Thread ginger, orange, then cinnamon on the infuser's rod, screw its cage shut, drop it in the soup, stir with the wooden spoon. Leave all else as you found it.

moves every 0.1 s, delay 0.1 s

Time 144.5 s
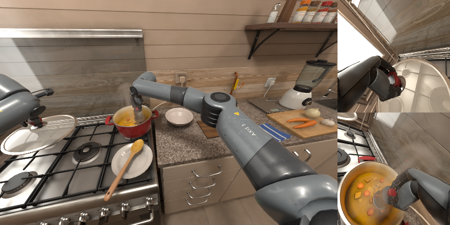C535 R449597398500600501428500569015t517532623i525566624m506561624r486543556e533550320 L355579343490599506584512447028t517478623i526430625m506436624r486438621e370560239 E485534

R502507492e510500501
R506501492e512496502
R509500493e515497501
R510500495e514498501
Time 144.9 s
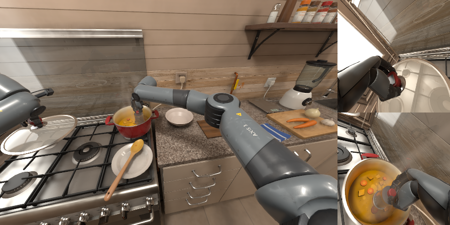C535 R450601396500600501428500569015t517532623i525566624m506561624r486543557e537551321 L355579343490599506584512448028t517478623i526430625m506436624r486438621e370560239 E485534

R510500497
R510500500
R509500503
R508500506
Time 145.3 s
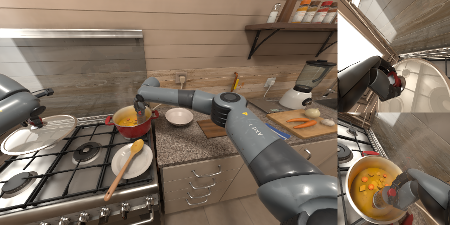C535 R454601395500600501428499569015t517532623i525566624m506561624r486543557e542550321 L355579343490599506584512448028t517478623i526430625m506436624r486438621e370560239 E485534

R505500508
R502500508
R499499509
R496499508 Lt503476494i498519494
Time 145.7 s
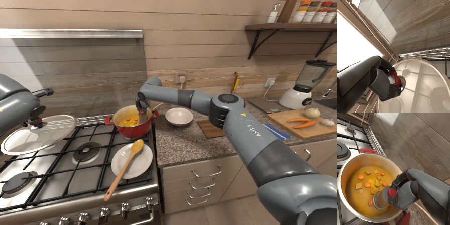C535 R456602399500600501428500569015t517532623i525566624m506561624r486543557e540551321 L355579343490599506584512448028t517478623i526430625m506436624r486438621e370560239 E485534

R494500506
R492500503
R491501501
R491501498
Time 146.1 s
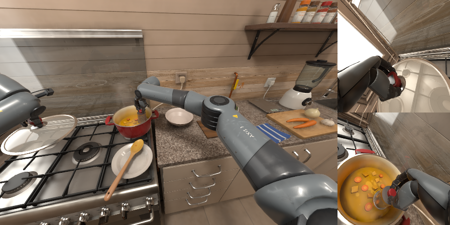C535 R453602402500600501428500569015t517532623i525566624m506561624r486543557e534553321 L355579343490599506584512448028t517478623i526431624m506436624r486438621e370560239 E485534

R492502495
R494503493
R496503490
R499503489
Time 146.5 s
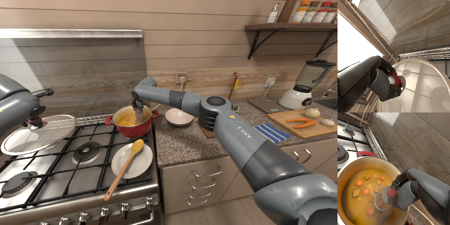C535 R449603400500600501428499569015t518531623i525566624m506560623r486543557e532553320 L355579343490599506584512448028t517478623i526431624m506436624r486438621e370560239 E485534

R503503489
R506504490
R509504492e516497501
R511504495e514496501
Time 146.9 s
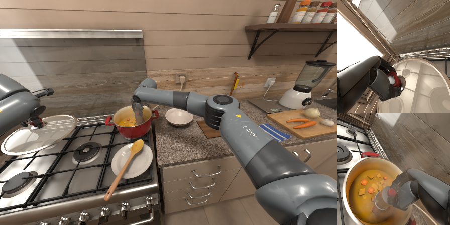C535 R450603396500600502428499569015t518531623i525566624m506560623r486543557e537552321 L355579343490599506584512448028t517478623i526431624m506436624r486438621e370560239 E485534

R512504498
R511502501
R510501503t501523491m500492496
R508501507
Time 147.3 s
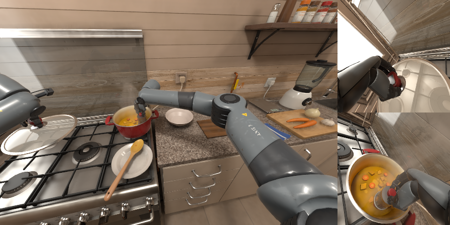C535 R455604395500600501428499569015t518532623i525566624m506560624r486543557e542551321 L355579343490599506584512448028t517478623i526431624m506436624r486438621e370560239 E485534

R505501509
R503501507
Lt502475494m500509496
hold
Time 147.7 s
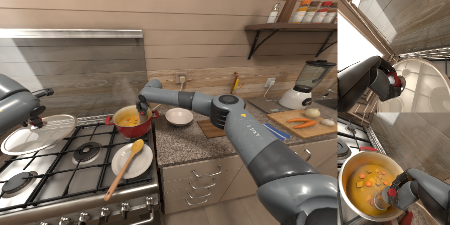C535 R456605398500600501428500569015t517532623i525566624m506560624r486543557e541552321 L355579343490599506584512448028t517478623i526431624m506436624r486438621e370560239 E485534

hold
R500502505
R498502509 Li499517496
R495503508
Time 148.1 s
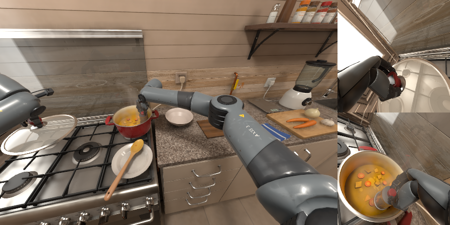C535 R456605400500600501428500569015t517532623i525566624m506560623r486543557e540553322 L355579343490599506584512448028t517478623i526431624m506436624r486438621e369560239 E485534

R492503506
R491503503
R490504500
R490504496
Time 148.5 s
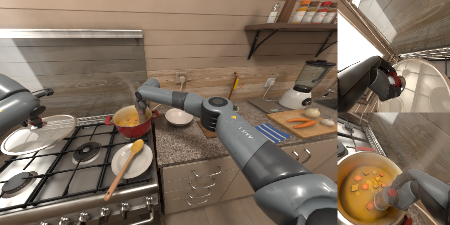C535 R453605402500600500428500569015t515532622i525566624m506561624r486543557e533554321 L355579343490599506584512448028t517478623i526431624m506436624r486438621e369560239 E485534

R491505493t505522492m500489496
R494505491
R496506489
R500507489t507522492m500489495
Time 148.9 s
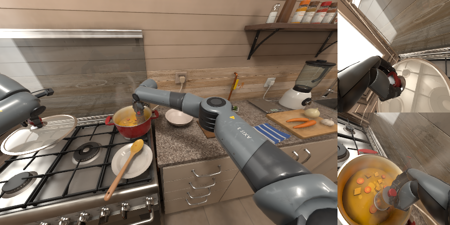C535 R450605400501600501428500569015t514532622i525566624m506562624r486543557e532554321 L355579343490599506584512448028t517478623i526431624m506436624r486438621e369560239 E485534

R503507489
R506508490
R509509492e515497502
R511509495
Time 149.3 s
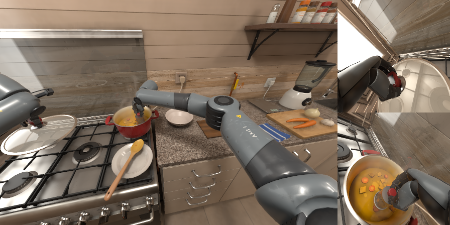C534 R451605396500600502428499569015t517533622i525567624m506561623r486543556e538553321 L355579343490599506584512448028t517478623i526431624m506436624r486438621e370560239 E485534

R513510498
R513510502
R513511506 L502498502
R510511509
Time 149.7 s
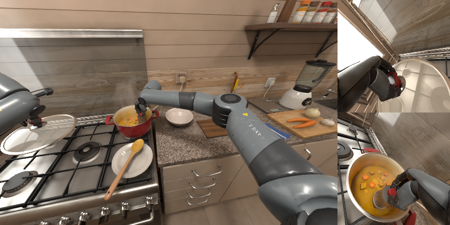C534 R455605396499600501428498569015t519533622i525568624m506561624r486543556e543551322 L355578343490599507584512448028t517478623i526431624m506436624r486438621e370560240 E485534

R507511510499500499500t501521493i499484496
R504511506
hold
L500499501
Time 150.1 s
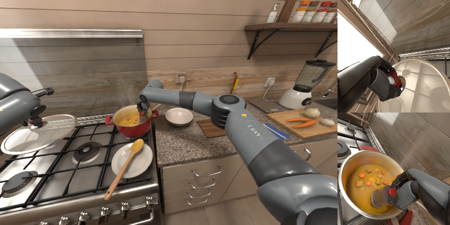C534 R457605399499600501428499569015t519533622i525567624m506561624r486543556e542552322 L355578343490599507584512448028t517478623i526431624m506436624r486438621e370560240 E485534

R501512500 L500499500
hold
Rt501523491i499487496
hold
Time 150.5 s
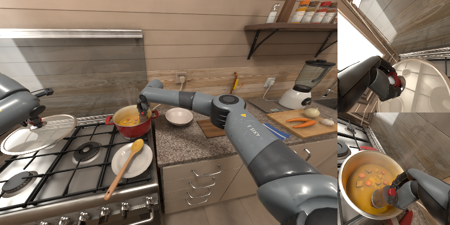C534 R457605399499600501428499569015t518533622i525567624m506561624r486543557e541552322 L355578343490599507584512448028t517478623i526431624m506436624r486438621e369560240 E485534

R502511501
R499506500
R495502500 L500498502
R490501500
